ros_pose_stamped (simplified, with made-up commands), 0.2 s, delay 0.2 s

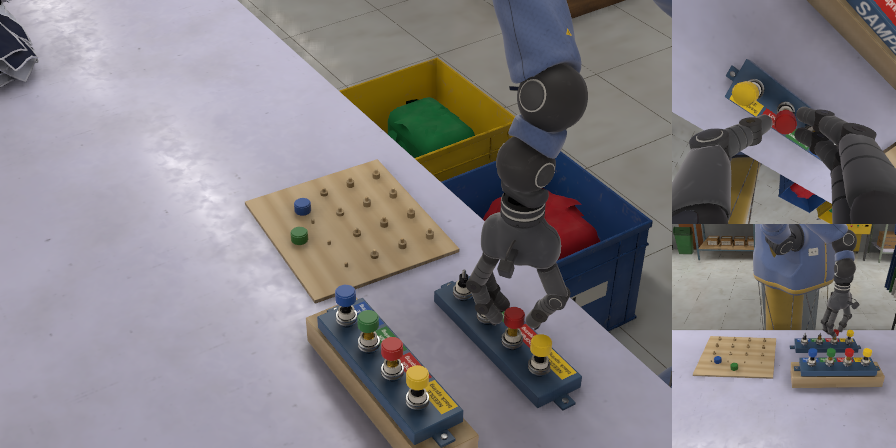R 658 -418 997, 0 1 -100, -8 -100 -1, 30, tips 0 -27 177, 15 26 178, -15 26 178. Base. Camera 1848 -162 2124, -71 -32 -62, -38 92 -4
pose: {position: {x: 0.6575, y: -0.4183, z: 0.9973}, orientation: {x: -0.999, y: 0.040, z: 0.002, w: 0.005}}
gripper: {position: 0.0303}
thumb: {thumb_x: 0.0000, thumb_y: -0.0271, thumb_z: 0.1768}
index: {index_x: 0.0152, index_y: 0.0256, index_z: 0.1780}
middle: {middle_x: -0.0152, middle_y: 0.0258, middle_z: 0.1778}
base: {forward: 0.0000, left: 0.0000, turn_left: 0.000}

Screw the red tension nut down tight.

pose: {position: {x: 0.6564, y: -0.4178, z: 0.9982}, orientation: {x: -0.955, y: -0.297, z: 0.000, w: 0.003}}
gripper: {position: 0.0213}
thumb: {thumb_x: 0.0000, thumb_y: -0.0219, thumb_z: 0.1767}
index: {index_x: 0.0152, index_y: 0.0206, index_z: 0.1779}
middle: {middle_x: -0.0152, middle_y: 0.0217, middle_z: 0.1778}
